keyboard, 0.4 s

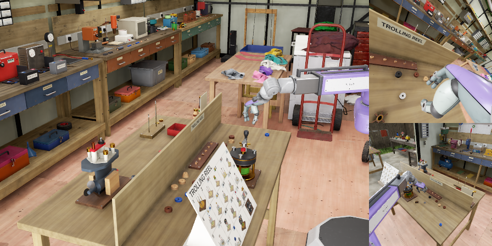R 330 712 1881, -1 100 -1, -54 0 84, 36, tips 15 22 122, 24 73 123, 7 73 123, -9 31 78, -18 32 70. Base. Camera 907, 0 36 93, 100 0 0

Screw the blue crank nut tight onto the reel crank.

> d40 f19 w82 e14
